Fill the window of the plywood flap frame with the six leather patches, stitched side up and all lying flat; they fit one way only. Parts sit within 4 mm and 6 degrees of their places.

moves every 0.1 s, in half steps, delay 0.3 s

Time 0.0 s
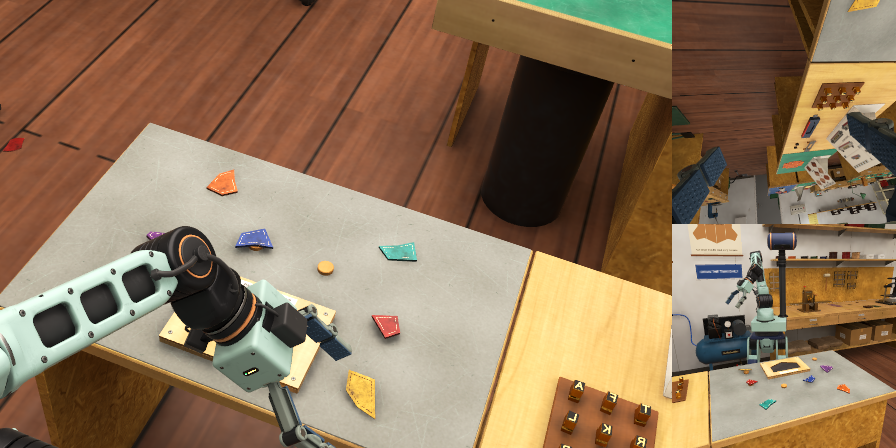C545 R524719389568573493505504600138e429643323

hold
B503501505
B511504517
B521509533
B531513548
B538516559
B542518565
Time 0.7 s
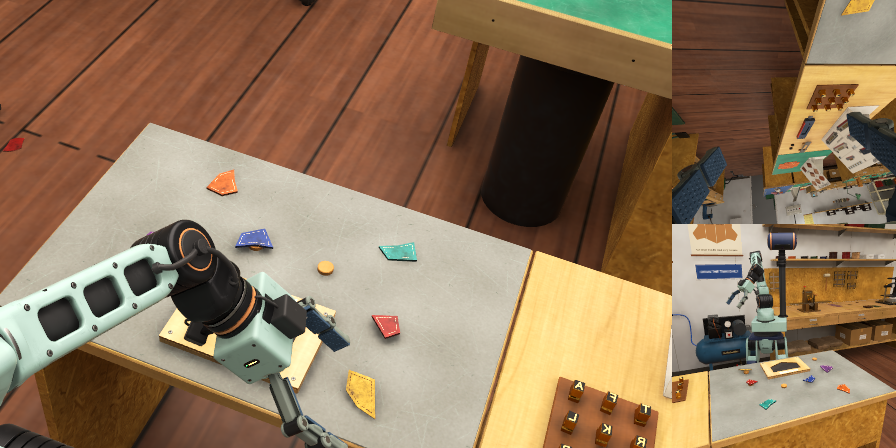C545 R524719394568573496502504600138e431643325

B544519568
B542519565
B538517560
B530513548
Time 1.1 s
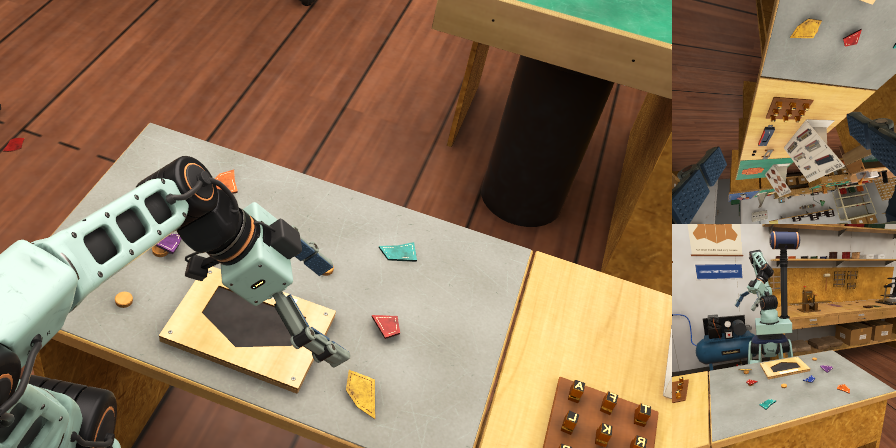C545 R521719428568573508484504599138e441643341

B521509534
B510504517
hold
hold
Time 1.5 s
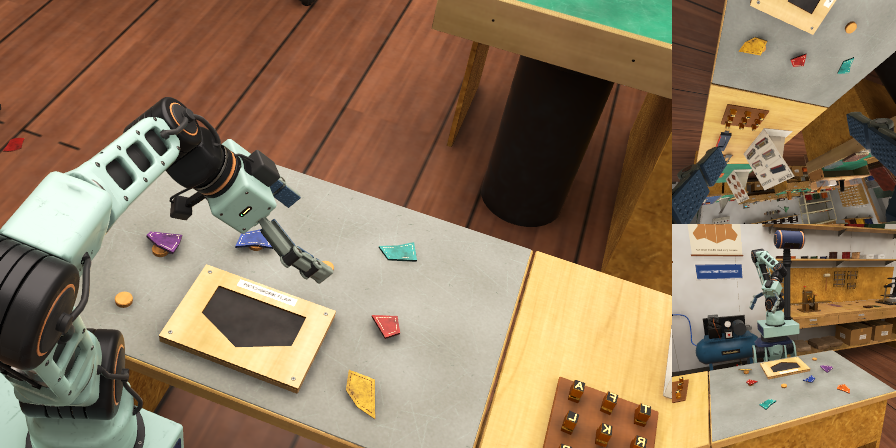C545 R513719457566573519468504595138e449643359

hold
hold
hold
hold
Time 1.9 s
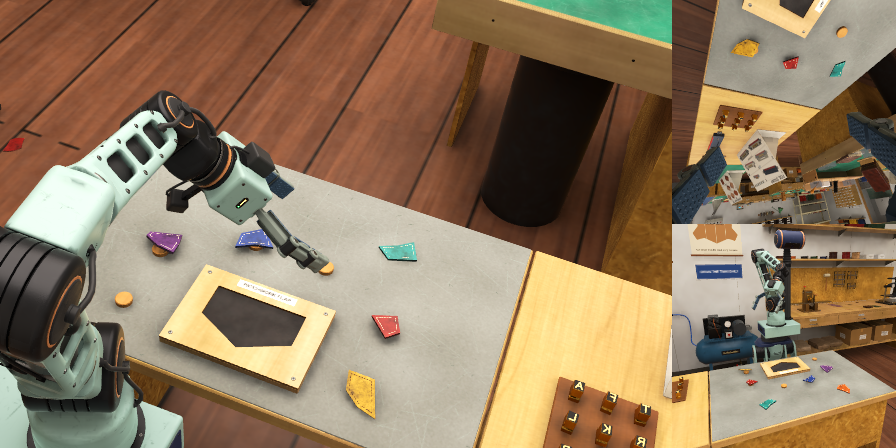C545 R512719459565573520466504594138e450643362

R508498502495504502497
R516500508490510506488
R529506518484516515500
R540516528479522521482
R547538540478522527500
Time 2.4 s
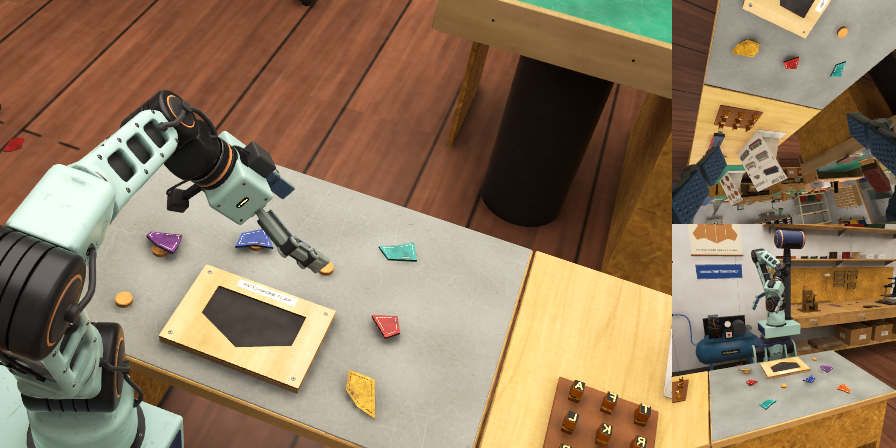C545 R512719459565574519467505594138e450643363

R554558550482520534479
R561572553490518535500
R564582552497514534477
R565592546503512532500
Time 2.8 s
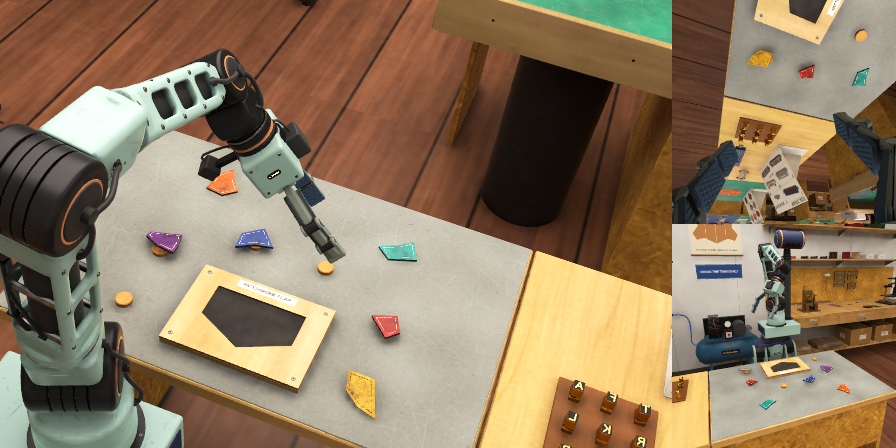C545 R520723465554584499480515597114e451635389

R562598538506510529480
R556602531511508527500
R553604527512508526486
R550608521514508522500
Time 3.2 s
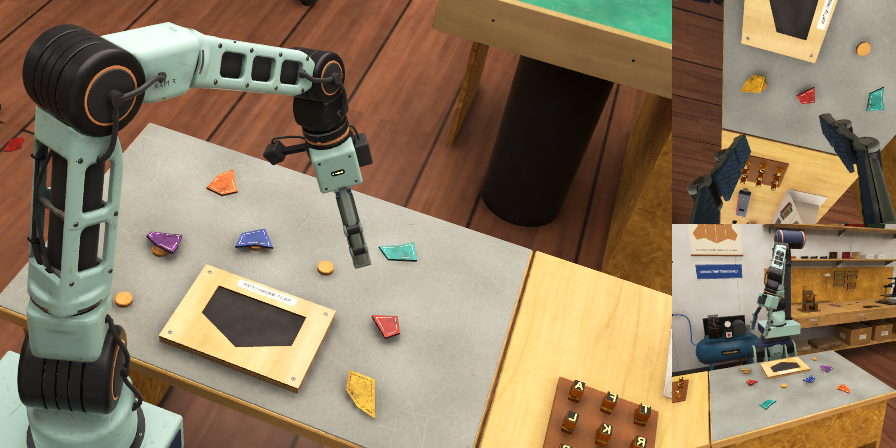C545 R534741476529595488488516598085e454640430

R544612514515508520494
R532600506513508515500
R519584502509506509500
R506560501
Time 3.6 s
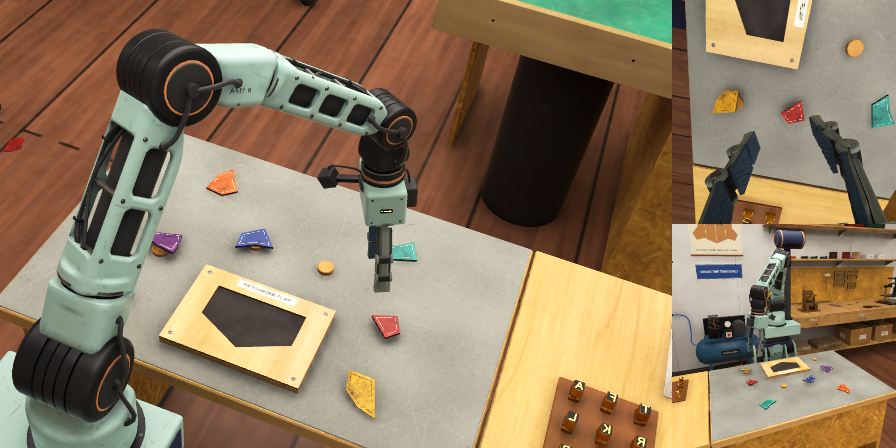C545 R546765482508599493492507599065e472653449

R502538501504502500500
R500522500
R498512499
R498506499
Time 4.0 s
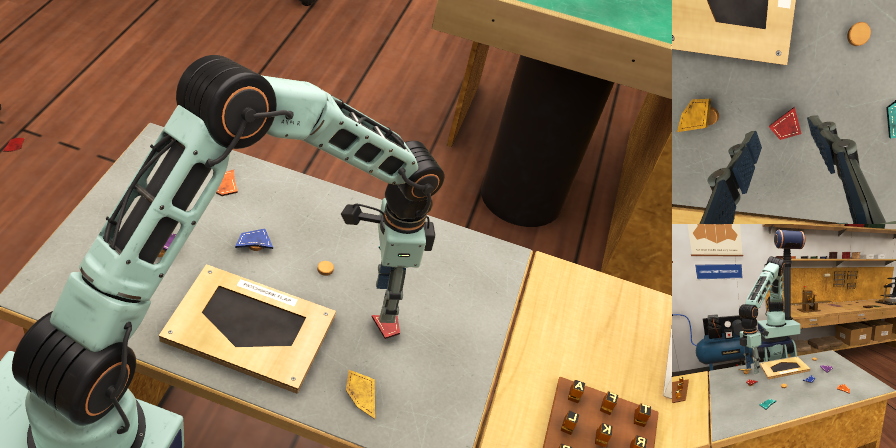C545 R551783483500600499496501600062e485663453

hold
hold
hold
hold
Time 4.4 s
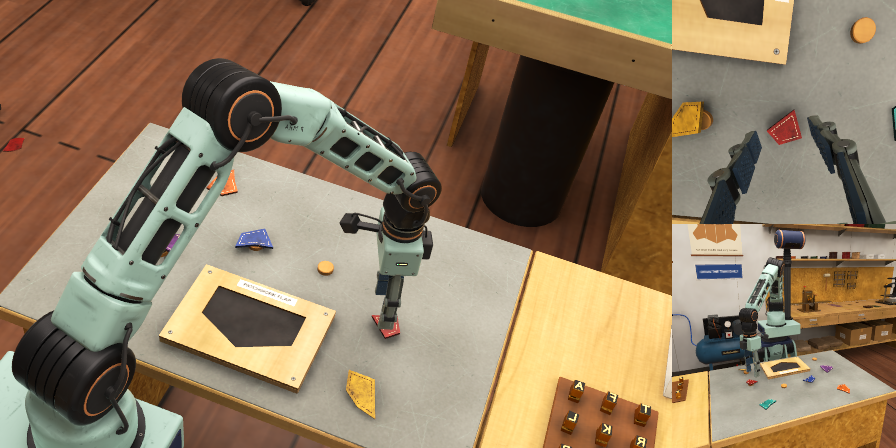C545 R551787483500600500497500600062e487663453

hold
R501500498
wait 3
R501514498
R504528497
R504534495e521514499
R504532497e521512497
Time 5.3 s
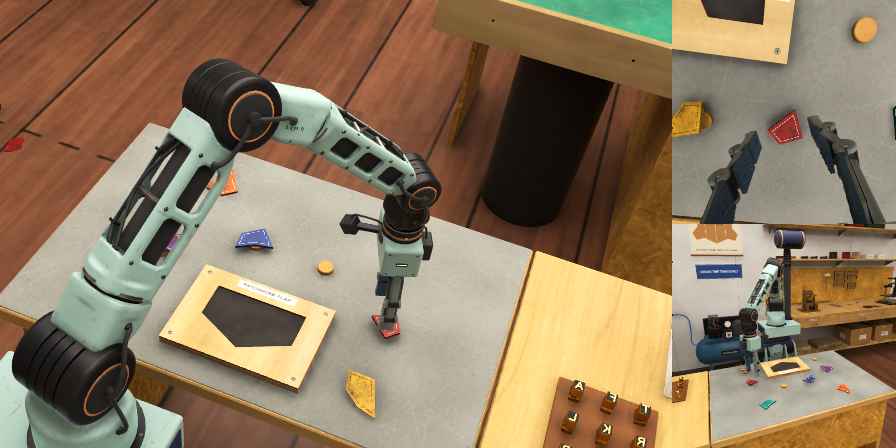C545 R551787483500600500497500600062e487663453

R503528499e519512498
R500524500500498500495e514510498
R500514500e509506500
R500508500e504502500
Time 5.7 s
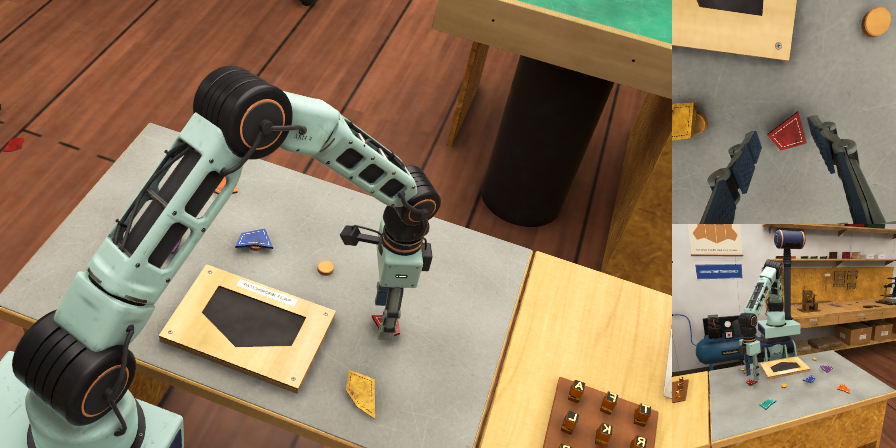C545 R551793482500600500497500600062e490666453

hold
hold
hold
R500500500500500500485
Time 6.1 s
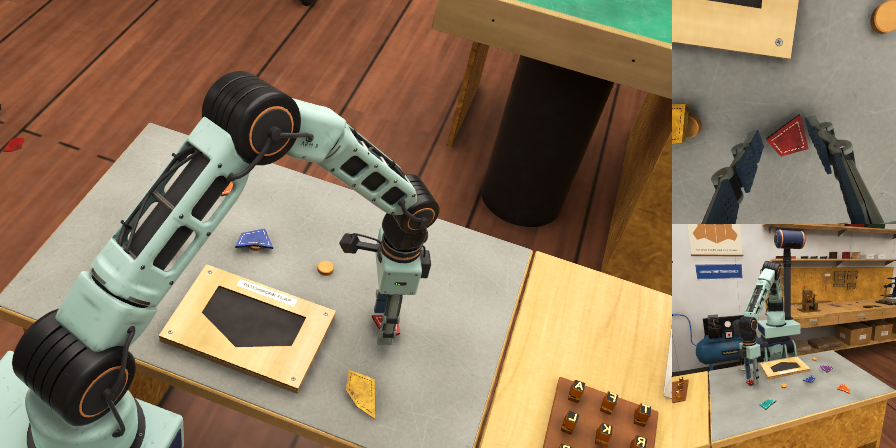C545 R551797482500600500496500600057e493668453

hold
hold
hold
hold
hold
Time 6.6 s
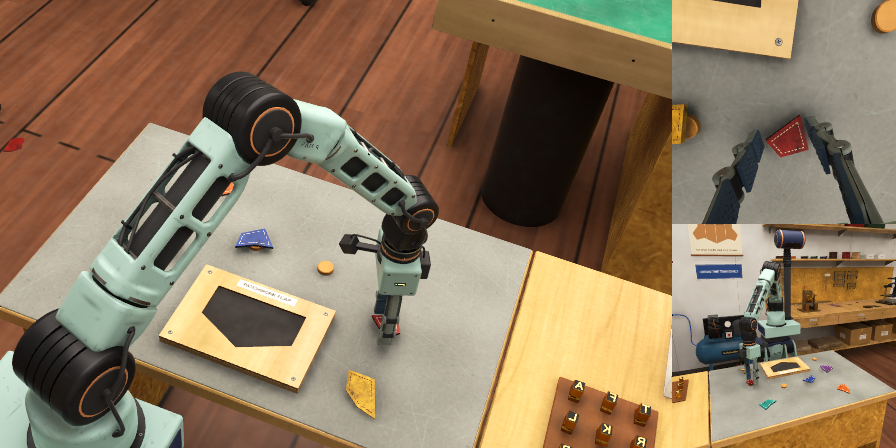C545 R551797482500600500496500600051e493668453

R500500500500500500494
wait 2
R500482500501502498500
R496462500504504497500
R483452503513516486500
R471456506523532475500
R455458512532548475500
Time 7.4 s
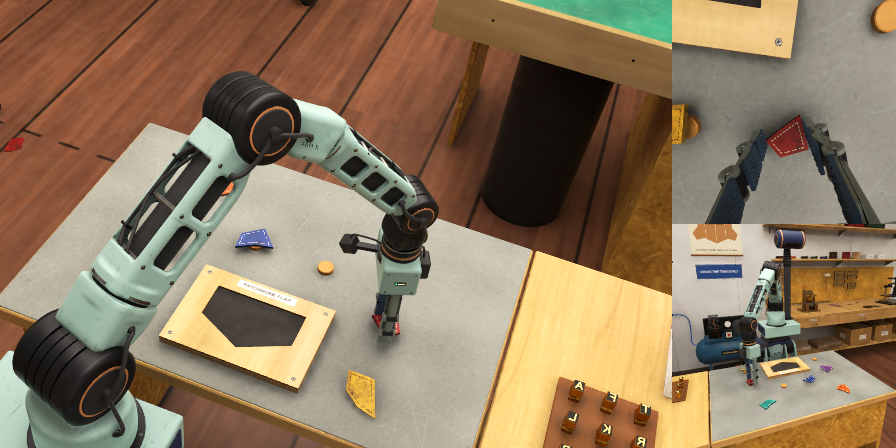C545 R552796482500600500497500600047e492667453

R443464513538558480500
R437472512540562490500
R431478514539566503500
R429484515533568515500
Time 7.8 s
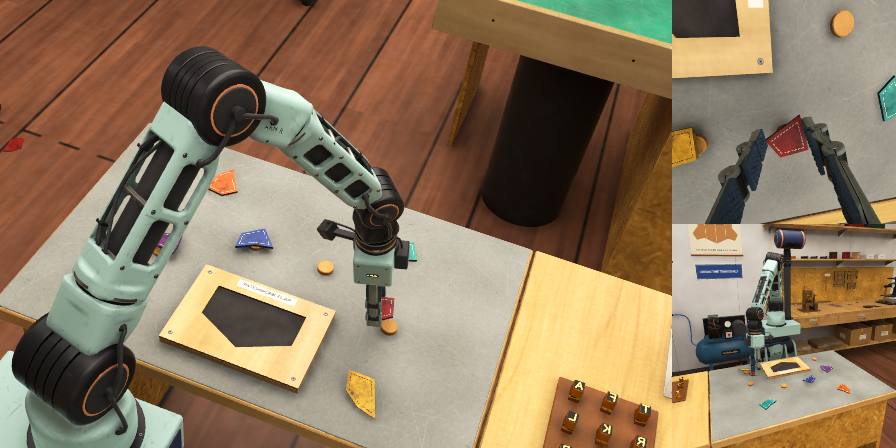C545 R545786484517597515518482597047e480654445

R427490514526566524500
R427498514519564529500
R430502513513562533500
R434504513506558534500
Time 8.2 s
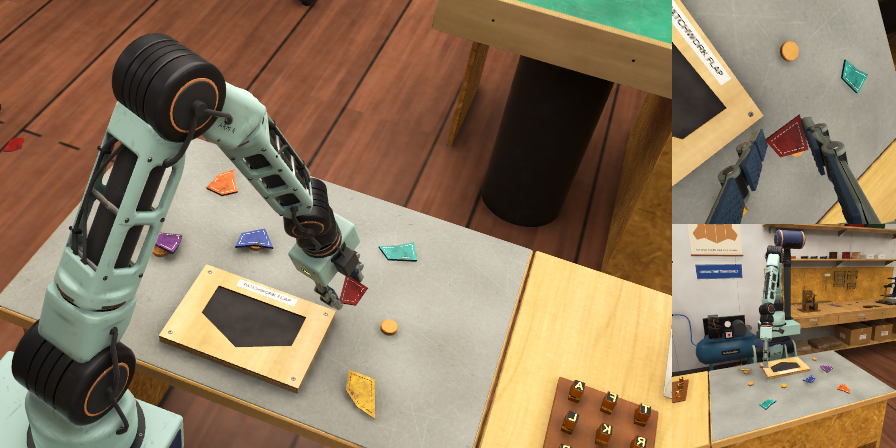C545 R531781486529591529561459568047e470645435

R439506511500556533500
R440508509496556531500
R442510510493556528500
R442510515490558526500e437528550
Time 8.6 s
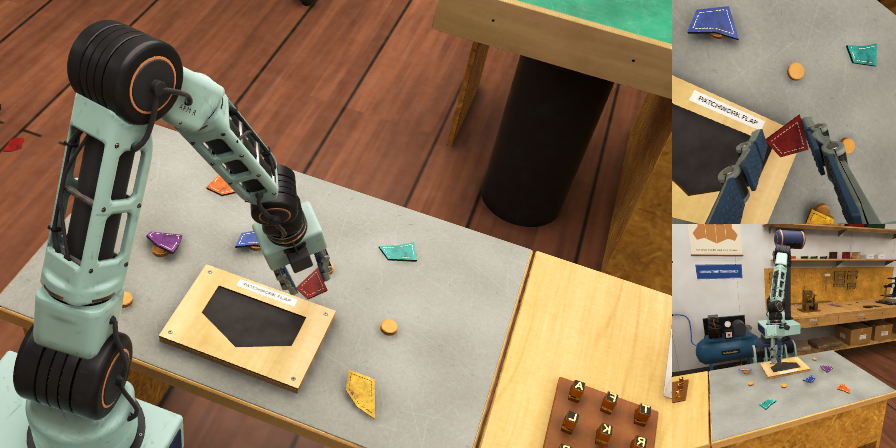C545 R515781489522594527592471527047e458644439

R440510518486560524500
R435514516483564521500
R433518510484566519500
R439524507488560512500
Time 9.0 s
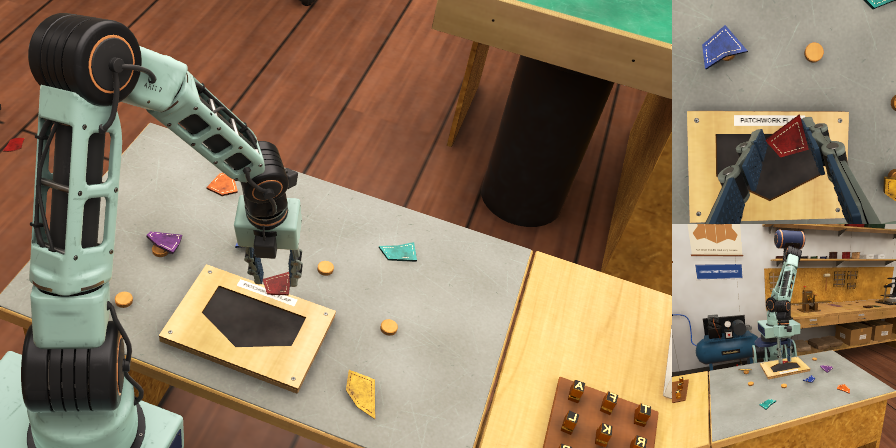C545 R503782492511598515599492485047e445648449

R448530502492550507500e456532528
R469532501496532503500
R489530499
R500520500
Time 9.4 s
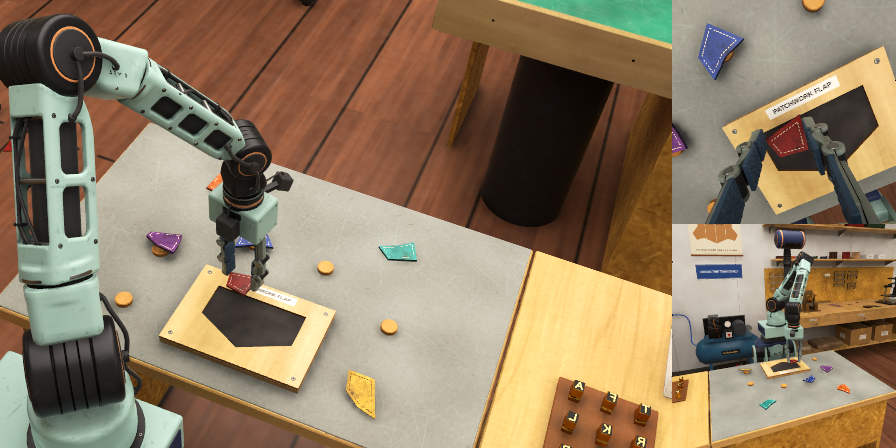C545 R489786494502600501582499442047e433656458

R500510500
hold
hold
hold
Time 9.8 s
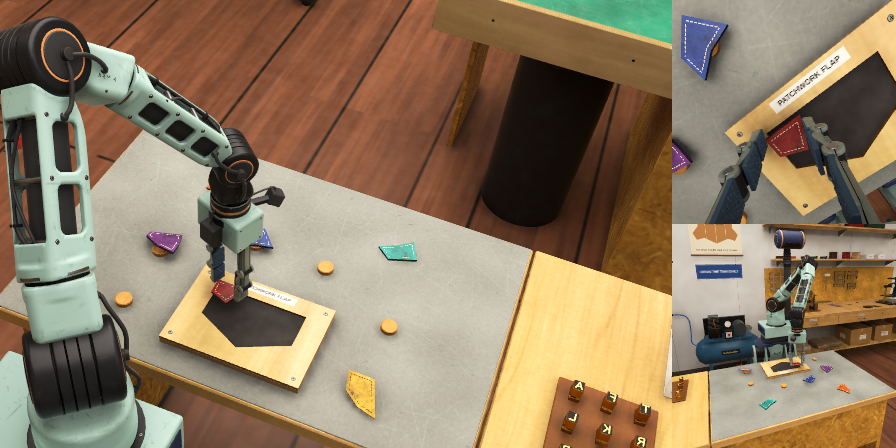C545 R485792494501600499573499431047e430660462

R503506499
R504510497498502499500
R503512499
R500510500
R500508500
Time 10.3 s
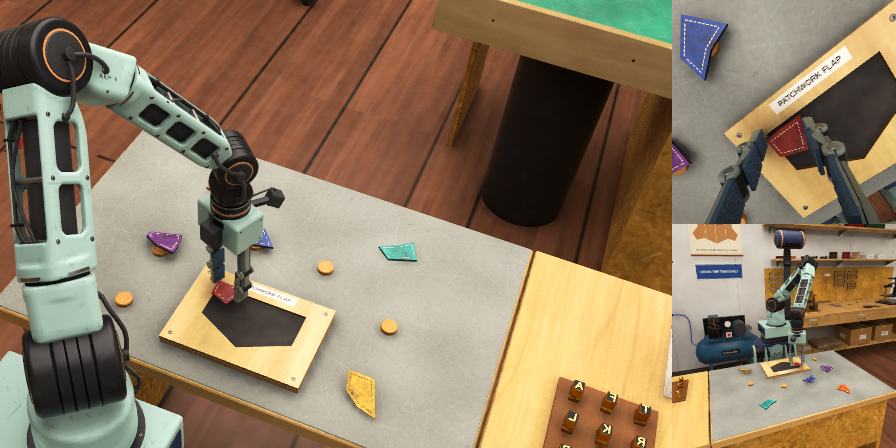C545 R485793494501600500573499431047e430661463

hold
R499502502
hold
R499500502
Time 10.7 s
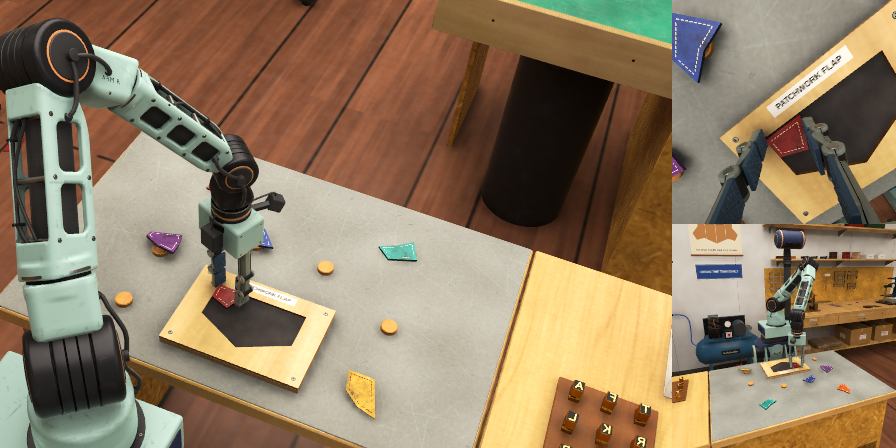C545 R485795494501600499572498431047e430662464

R499500502
R499500502
hold
hold
R500500500500500500510
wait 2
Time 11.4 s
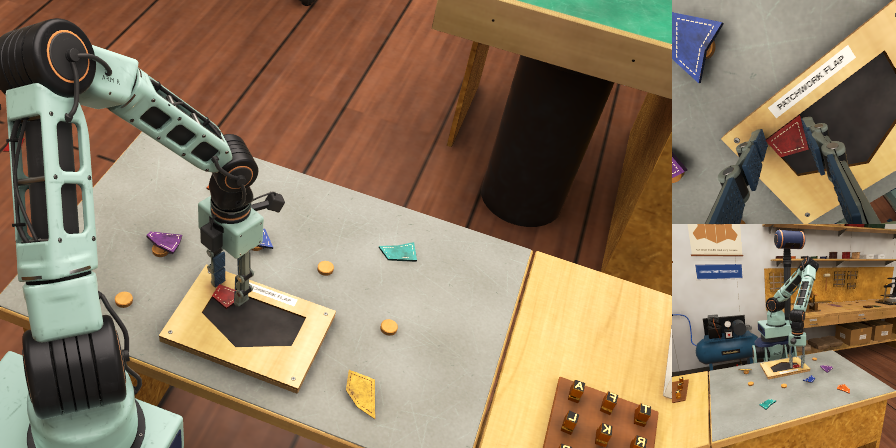C545 R485795495501600499572498431047e430663465

hold
hold
hold
R500482500
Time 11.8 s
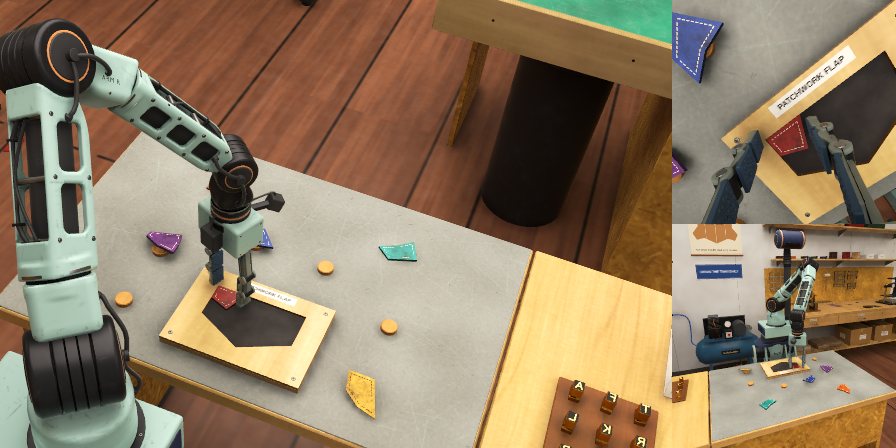C545 R485795495501600499572498431057e430663465

R506462496502498501500
R533452482506490501500
R562454467510482498500
R587462451513476495500e564456457
R601474437516472494500e580460456
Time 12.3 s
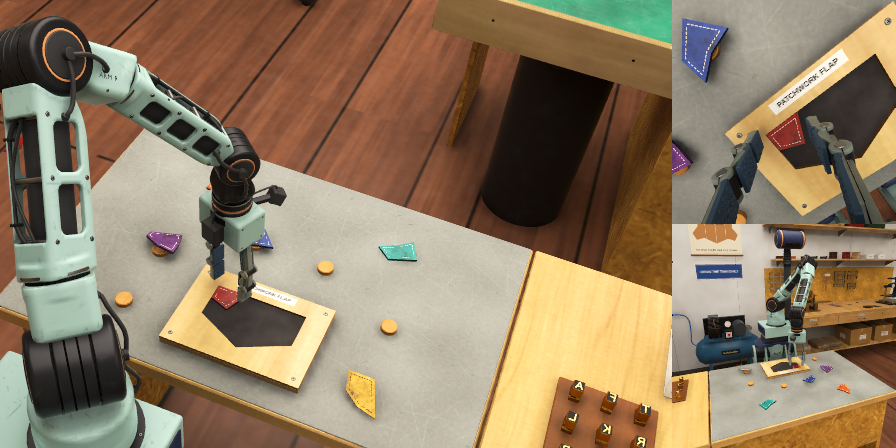C545 R486790494501600500573499432057e430660462

R607484429518470491500e589464451
R605490423515472487503
R596494419512472484500
R586498421511474481500
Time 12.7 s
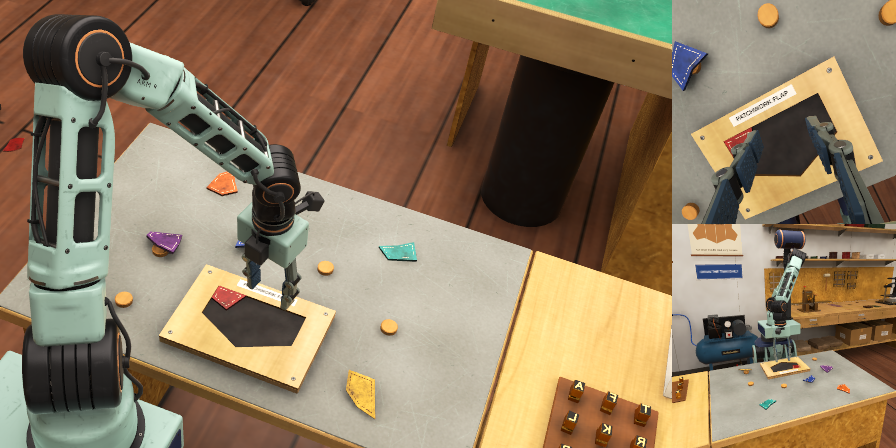C545 R505783482503599511585503447057e444651453

R578502424508476479500
R571506425506478478500
R561510431503480479500e548500463
R552514436502482481500e544504472
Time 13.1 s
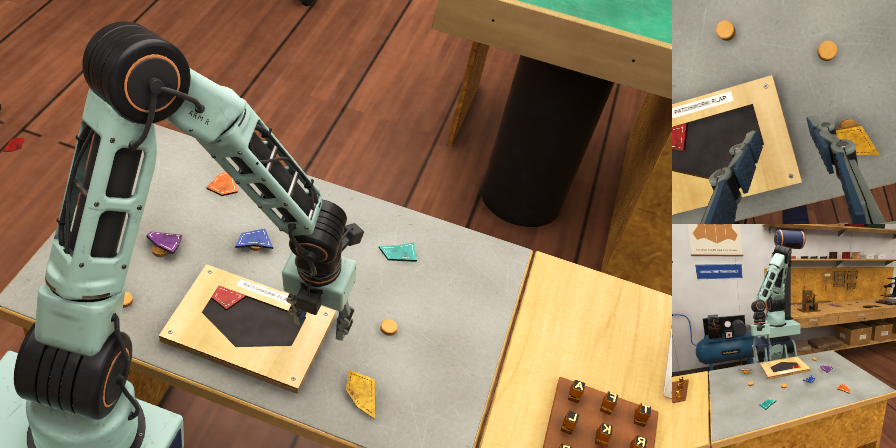C545 R525782465511597523594497465060e462645441

R537522454501486485500e543508485
R525528470501490489500e539512496
R511528485
R503524495499498497500
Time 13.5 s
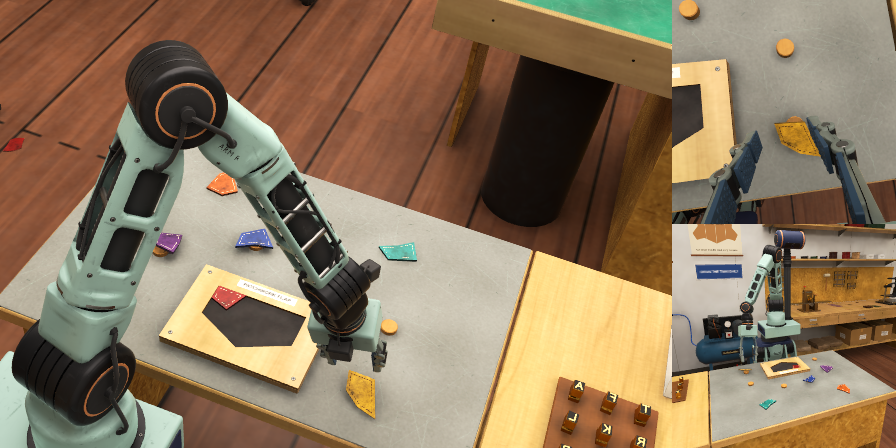C545 R538785451521594528597485479060e474645432

R500516500
R499510502
hold
hold
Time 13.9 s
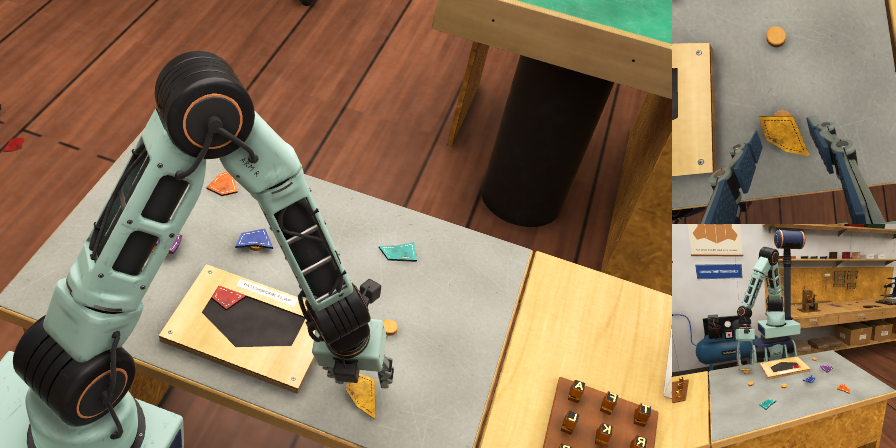C545 R540790448523593529597482482060e481648433

hold
R499512502
R500524504501500503500
R501526507
R503520508501500503497
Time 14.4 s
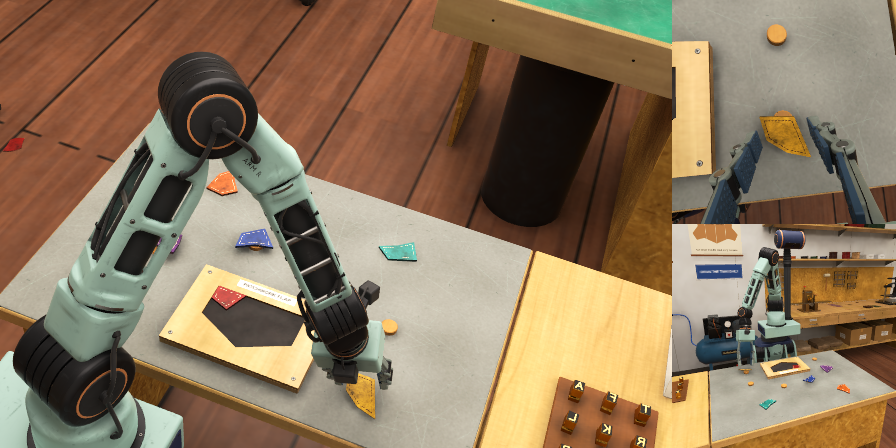C545 R540791448523593528597481482060e481649433

R502512505
R502506501
hold
R500500500
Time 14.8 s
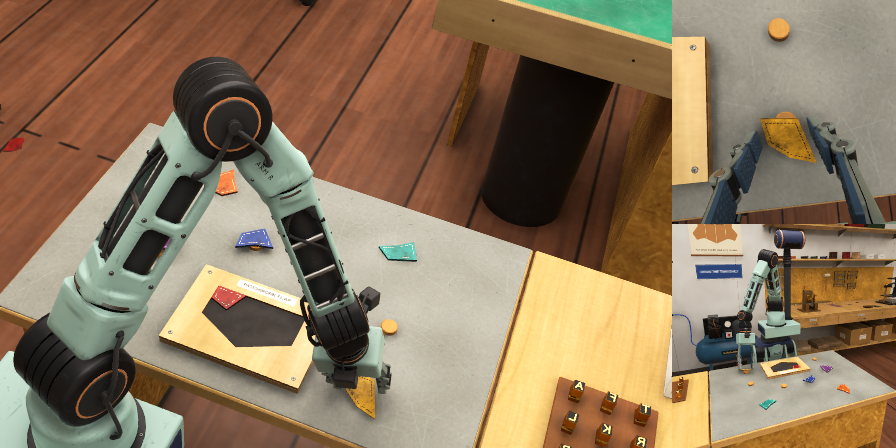C545 R540796449521593529597483482060e485652436

hold
hold
hold
hold
R500500500500500500485
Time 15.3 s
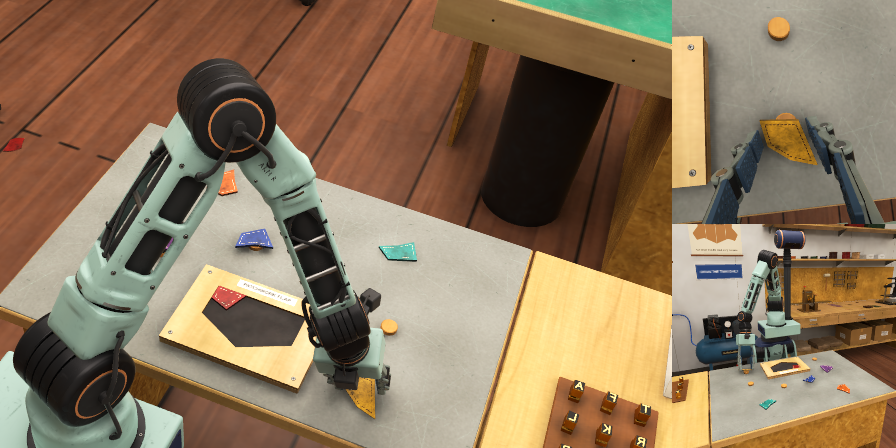C545 R540797449521593529597484482057e486653437

hold
hold
hold
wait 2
R500500500500500500494
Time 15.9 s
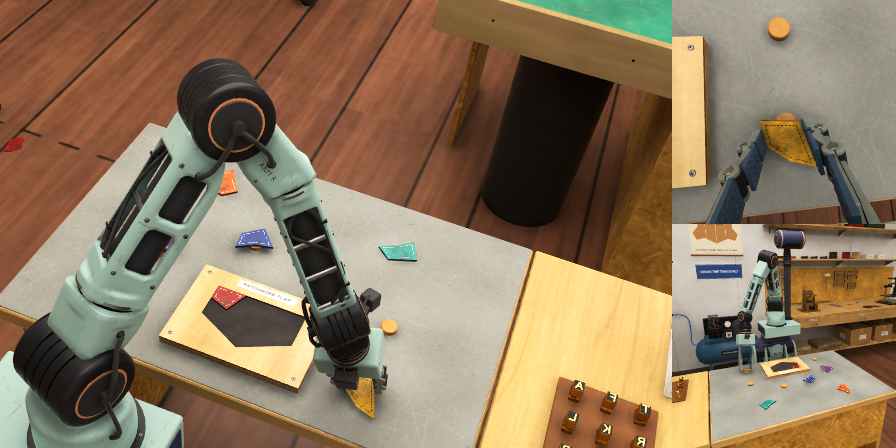C545 R540797449521593529597484482046e486653437

hold
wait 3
R500484500
R497468501498498499500
R488460512496490500500
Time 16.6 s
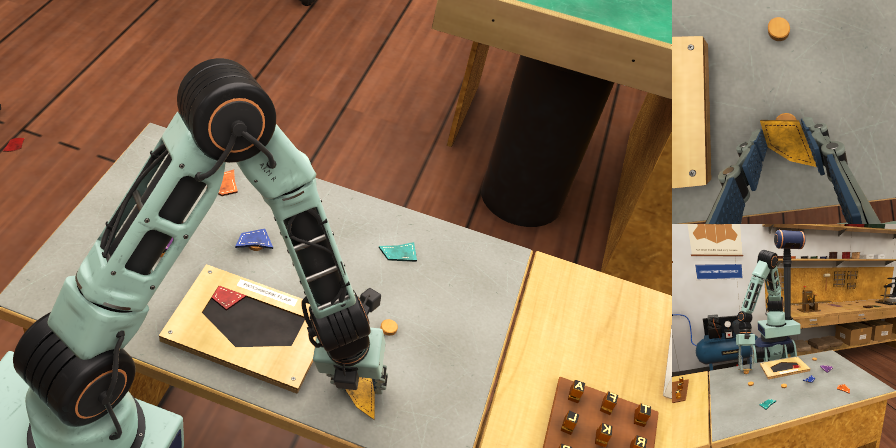C545 R540797449521593529597484482046e486653437

R473458529493478501500
R452462550486462502500
R433468568479446501500
R419478577478438501500
